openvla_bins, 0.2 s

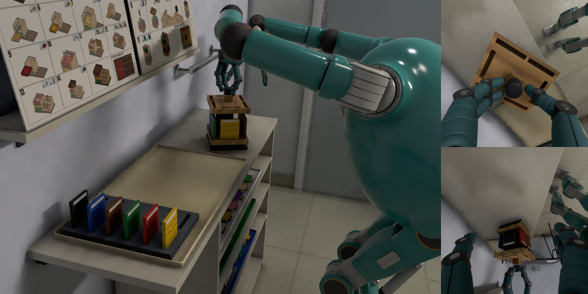R 102 -263 1709, -19 97 -17, 95 14 -27, 126, tips 0 -75 146, 12 74 147, -12 74 147. L 27 -197 1476, -3 91 40, 57 35 -74, 33, tips 0 26 146, 12 -25 147, -12 -25 146. Base. Camera 611, 3 -92 -40

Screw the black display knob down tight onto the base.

128 128 128 128 128 128 255 128 128 128 128 128 128 128 128 128 128 128 128 131 50 94 68 128 128 128 128 128 128 128 128 128 128 128 128
